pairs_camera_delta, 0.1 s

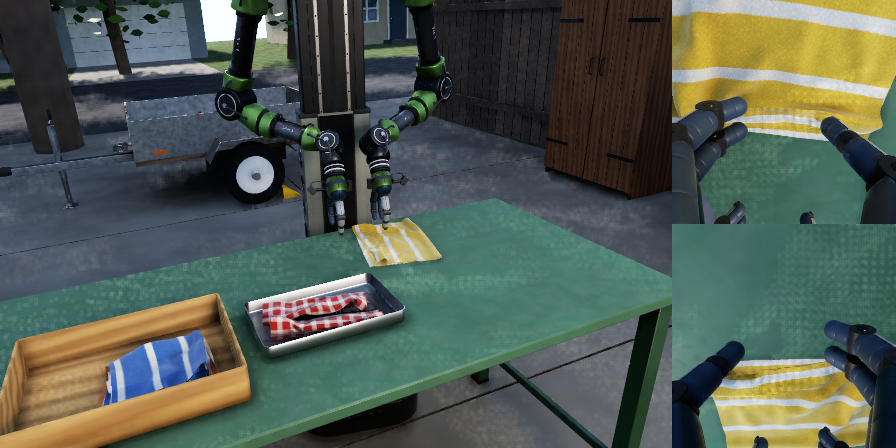R 7 1 1512, 5 92 38, -19 -37 91, 65, tips 0 -42 146, 12 40 147, -12 41 147. L 138 -15 1531, 4 92 38, 19 37 -91, 60, tips 0 39 146, 12 -38 147, -12 -38 147. Base. Camera 673, -5 -92 -39

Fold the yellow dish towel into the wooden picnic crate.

R: position x=+0 y=+0 z=+0 rotation rx=+0.1 ry=+0.0 rz=-0.1 grip=+1 thumb thumb_x=+0 thumb_y=+0 thumb_z=+0 index index_x=+0 index_y=+0 index_z=+0 middle middle_x=+0 middle_y=+0 middle_z=+0 | L: position x=+0 y=+0 z=+0 rotation rx=+0.0 ry=+0.0 rz=-0.1 grip=+1 thumb thumb_x=+0 thumb_y=+0 thumb_z=+0 index index_x=+0 index_y=+0 index_z=+0 middle middle_x=+0 middle_y=+0 middle_z=+0 | base forward=-4 left=+38 turn_left=-0.7
